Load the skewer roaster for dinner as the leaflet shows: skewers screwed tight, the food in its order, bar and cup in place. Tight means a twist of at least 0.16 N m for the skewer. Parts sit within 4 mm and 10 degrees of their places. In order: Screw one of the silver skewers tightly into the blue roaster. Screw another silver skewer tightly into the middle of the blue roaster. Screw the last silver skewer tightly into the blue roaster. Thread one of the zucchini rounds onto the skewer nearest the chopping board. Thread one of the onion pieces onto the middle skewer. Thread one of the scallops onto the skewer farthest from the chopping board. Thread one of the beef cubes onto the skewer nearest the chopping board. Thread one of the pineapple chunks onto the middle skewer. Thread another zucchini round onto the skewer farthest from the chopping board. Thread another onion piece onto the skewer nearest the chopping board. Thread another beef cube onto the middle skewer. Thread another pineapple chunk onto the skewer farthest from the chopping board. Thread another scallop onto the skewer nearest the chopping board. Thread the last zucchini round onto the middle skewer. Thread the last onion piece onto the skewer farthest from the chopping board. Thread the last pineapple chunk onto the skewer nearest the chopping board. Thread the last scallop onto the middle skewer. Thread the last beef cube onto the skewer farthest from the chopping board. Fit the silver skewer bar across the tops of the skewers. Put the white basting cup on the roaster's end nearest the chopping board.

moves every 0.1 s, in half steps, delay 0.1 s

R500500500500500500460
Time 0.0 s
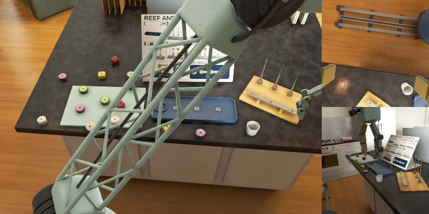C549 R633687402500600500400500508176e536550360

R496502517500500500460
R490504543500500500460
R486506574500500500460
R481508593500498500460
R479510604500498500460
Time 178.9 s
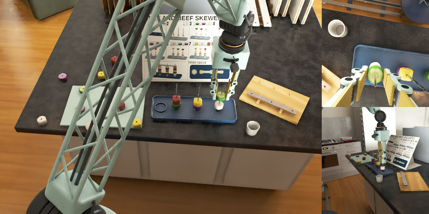C549 R561726464500600499400500505040e510554401

R499538498
R499516498
hold
hold
R500502500500500500517
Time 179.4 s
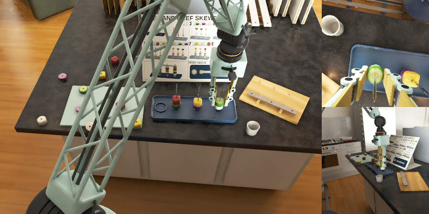C549 R561733464500600500400500505040e513558405

hold
hold
hold
hold
hold
R501484502
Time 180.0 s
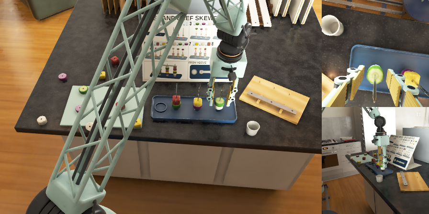C549 R561733464500600500400500505057e513558405

R500456500
R500426500
R500404500
R498394501
R496392500
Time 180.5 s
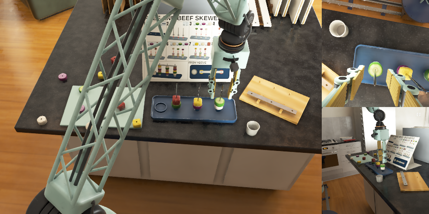C549 R561720464501600501400501505057e508551398

R480398500
R457406501
R430428499
R409456500
R395482499
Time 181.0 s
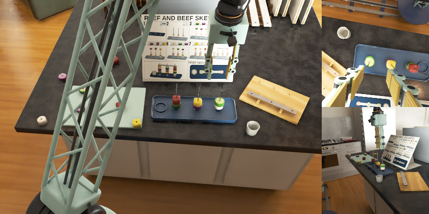C549 R552694464501600501400501505057e495539387

R389494499
R388502498
R387508500
R389514499
R389518499
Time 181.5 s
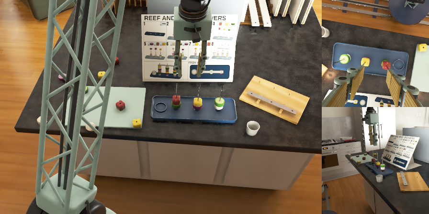C549 R524692464502600501400502505057e479533383

R391524499
R393528498
R393534500
R393536498
R393536498
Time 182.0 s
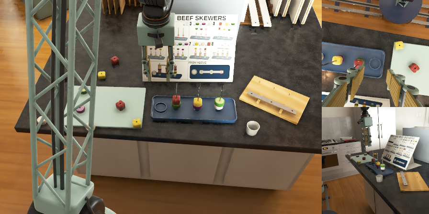C549 R496698464502600500400502505057e467531384

R393536498
R393536498
R395536499
R395536499
R393536498
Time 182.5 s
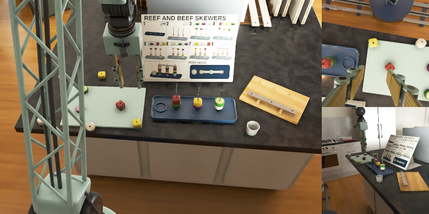C549 R468707464502600500400502505057e455532389

R393536498
R393536498
R393536500
R393536498
R394538497
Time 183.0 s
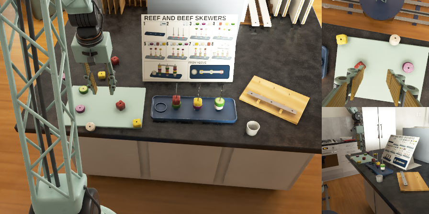C549 R440717464503600500400503505057e441535396

R395540499
R410542499
R434542498
R462534497
R484518498
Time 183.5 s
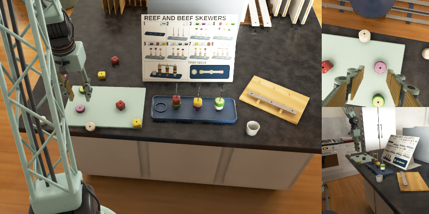C549 R416727464503600500400503505057e427541404

hold
R500500500
hold
R500510500
R499528498
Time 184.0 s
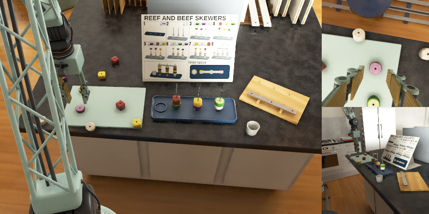C549 R414729464500600500400500505057e426542406

R497544499
R497554499
R499550498
R502540499
R502522499
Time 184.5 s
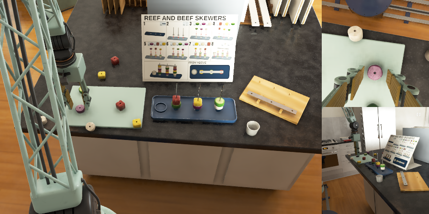C549 R414739463500600500400500505057e424548415

R499508498501500502500
hold
hold
hold
R500500500500500500478
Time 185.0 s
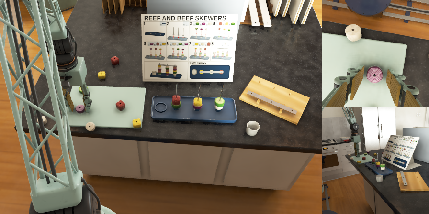C549 R413743463500600500400499505057e424550417

hold
hold
hold
hold
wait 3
R507474501
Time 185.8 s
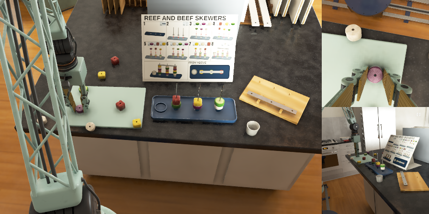C549 R413743463500600500400500505038e424550417

R518448501
R548438499
R577448502
R597452502
R599450503
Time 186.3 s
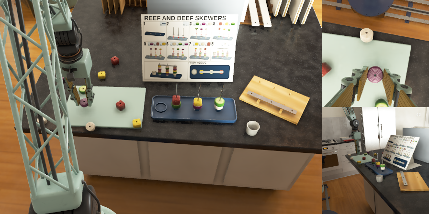C549 R423732463499600501400499504038e432543408

R597452504
R595452503
R597452502
R597452502
R597452504
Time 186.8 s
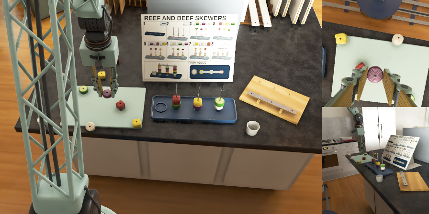C549 R448718464498600501400498504038e448536397

R597452504
R597452504
R599454503
R601460503
R604466504
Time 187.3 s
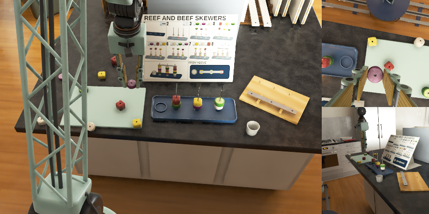C549 R474706465498600501400498504038e460532388

R606478505
R608486504
R608496504
R606502505
R588510504
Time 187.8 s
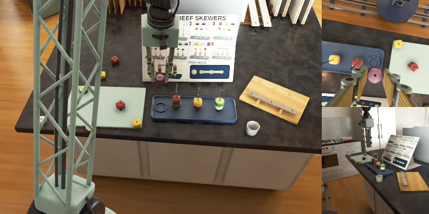C549 R502700465497600500400497504038e472533386

R564514503
R533510501
hold
hold
hold
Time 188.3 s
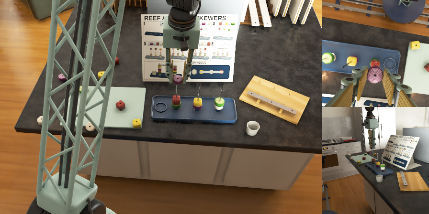C549 R516702465499600500400499505038e479536389

R499516503
R498534501
R499556503
R500568500
R500578500
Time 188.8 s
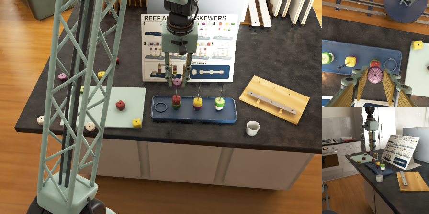C549 R516707466499600500400499505038e481538393

R500582500
R500564500
R500542500
R499516498
hold
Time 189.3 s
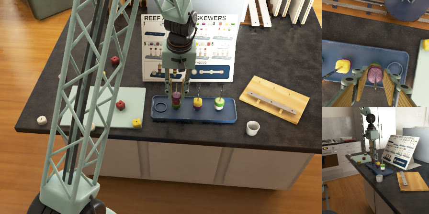C549 R516726466499600499400499505038e486546404

R500502500
hold
R500502500499500498511
hold
hold
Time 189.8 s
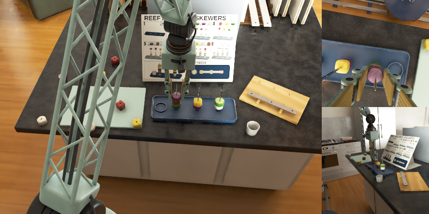C549 R516726466500600500400500505038e486546404

hold
hold
hold
hold
hold
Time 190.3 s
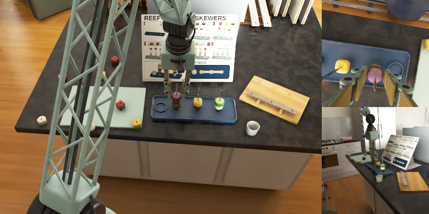C549 R516727466500600500400500505048e486546404

R500496500
R500470500500504500500
R500438500500506500500
R499408498500514500500
R496396500501522502500
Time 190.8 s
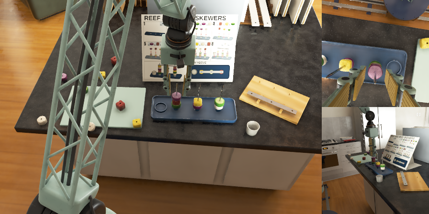C549 R516720466501600500400501507049e484543400

R483392501499526503500
R463402500498526501500
R432440503498526501500
R405480501498526501500
R395520503498524501500
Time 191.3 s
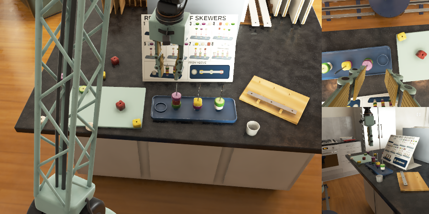C549 R505695466501600501405500531049e473532384

R395544503499524503500
R400560501499526503500
R404566500500526504500
R407568501500524504500
R409570500500524504500
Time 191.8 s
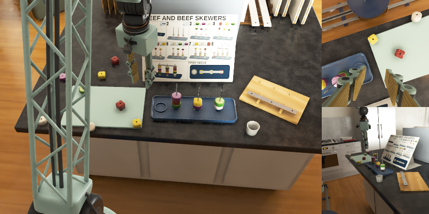C549 R479708466502600500415502552049e462534390

R409572500502526504500
R413572500502524504500
R432566499502518504500
R454556500502510506500
R478532499502504506500
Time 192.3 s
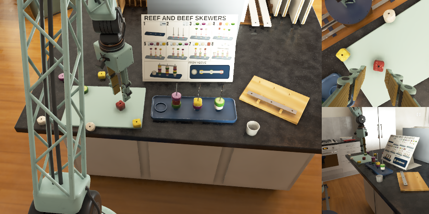C549 R458726467502600499427502568049e452540404

hold
hold
hold
R501518502
R500538500
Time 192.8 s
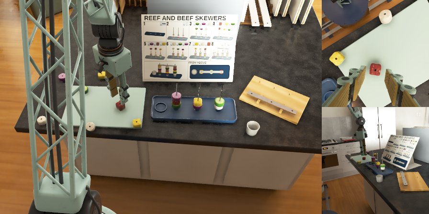C549 R457729467500600500428500569049e452542407

R500554500
R499554498
R500542500
R500530500
R499514498
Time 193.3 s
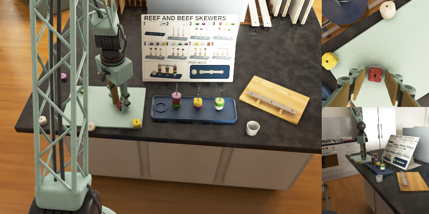C549 R457741467500600500428500569049e453549417

hold
R500500500
hold
R500500500500500500478
hold
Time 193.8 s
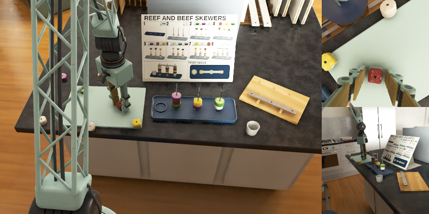C549 R457743466500600500428500569049e453550419

hold
hold
hold
hold
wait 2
R504474500
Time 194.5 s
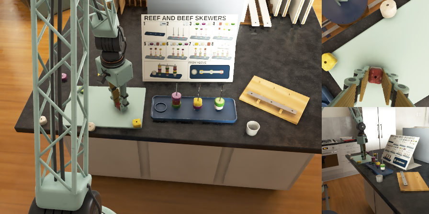C549 R457743466500600500428500569030e453550419

R511446500500496500500
R536426498500488500500
R561426500498482501500
R576426500498480501500
R576426500497478499500
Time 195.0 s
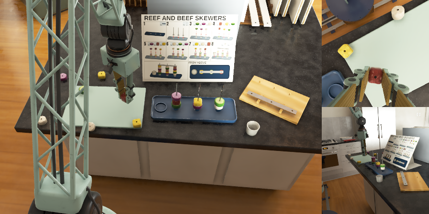C549 R466727466499600501421499562030e456542407

R575426498499476498500
R576426500498478496500
R578426499498478496500
R579430501498478496500
R586436498498478496500
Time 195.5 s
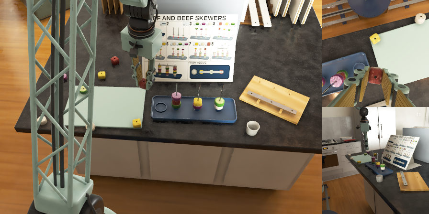C549 R486707466499600501410498544030e465534392

R592446498498476496500
R600462501499476498500
R604476499498478496500
R606490498498478496500
R607496500498478496500
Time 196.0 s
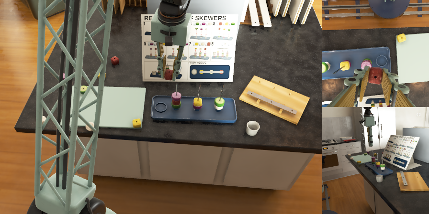C549 R511696465498600501403498524030e474533385

R608504499500478496500
R604510499500478496500
R586514498500484496500
R565516500500490496500
R535510500
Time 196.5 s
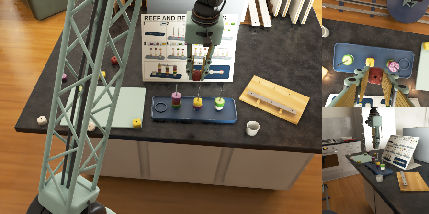C549 R534697465498600500400497507030e488538388

R513504499500498496500
hold
hold
R500514500
R499530498
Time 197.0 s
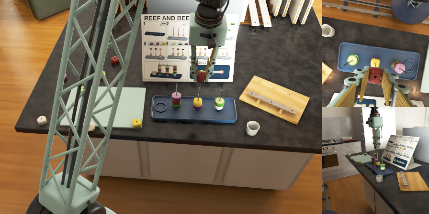C549 R539699465500600500400500505030e489539389

R500540500
R500542500
R500558500
R500580500
R500590500
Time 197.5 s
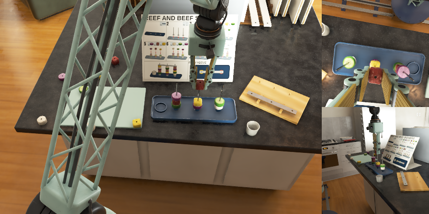C549 R538712465499600500400499505030e493543394

R499584498
R499564498
R500540500
R499518498
hold
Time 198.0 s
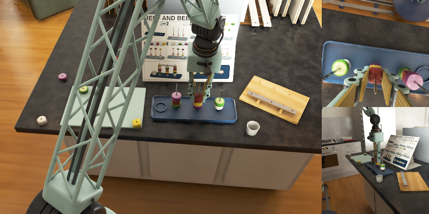C549 R538729465499600500400499505031e499551404

hold
R500502500499500498521
hold
hold
hold
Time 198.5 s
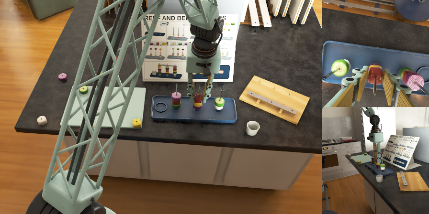C549 R538730465500600500400500505044e499551404

hold
hold
R500484500
R500458500
R500428500500498500500
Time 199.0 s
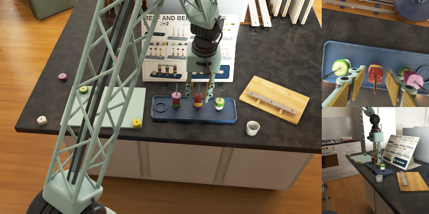C549 R538729465500600500400500505052e499551404

R500408500500494500500
R497398499499492503500
R490394496499492503500
R467416490498492501500
R435450480498492501500
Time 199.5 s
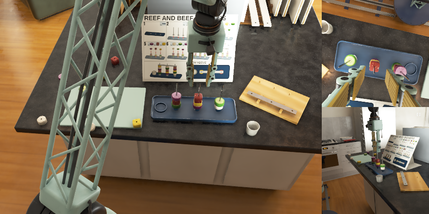C549 R537702464500600501400500499052e490540391

R415492473498492501500
R406526468498490501500
R406542468499490503500
R409548469499492503500
R408548467499492503500
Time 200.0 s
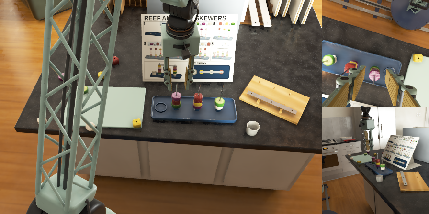C549 R514705457501600501400501491052e478534384

R408548467499490503500
R409548469500490504500
R409548469498492505500
R409550469498492505500
R411554470499492503500
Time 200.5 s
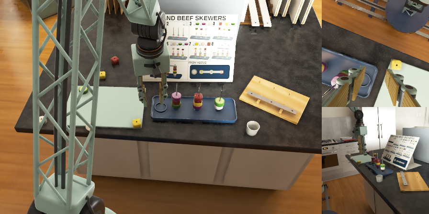C549 R490717449502600500401502484052e469533388

R424552474499492503500
R444548480
R469536489500498504500
R487518495
hold
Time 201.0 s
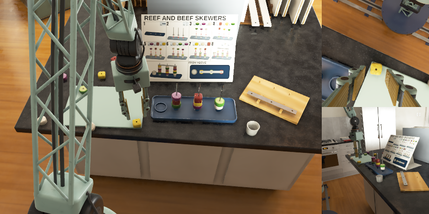C549 R475729443502600500402502479052e463537396

hold
hold
R501520502501500502500
R500538500
R501552502
